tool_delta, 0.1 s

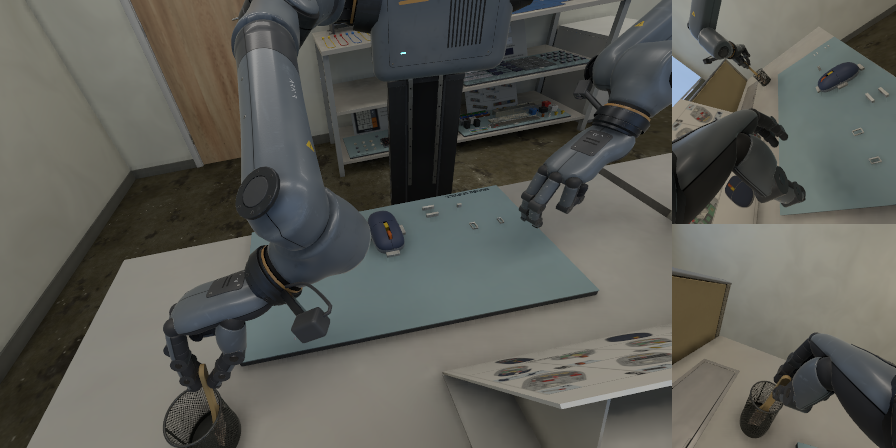R -199 344 176, -33 90 -28, -94 -33 3, 3, tips 17 34 124, 24 54 125, 6 55 125, -14 43 56. L 315 375 442, 0 100 0, 90 0 43, 70, tips 17 -4 124, 28 -90 125, 6 -90 124, -13 -40 67. Base. Camera 1259, -9 63 77, 99 14 0

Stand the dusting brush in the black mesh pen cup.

R500500500500500500503t500499500i500503500m500503500r500500500 L500500500t500500500i500500500m500499501r500500500 B500500500
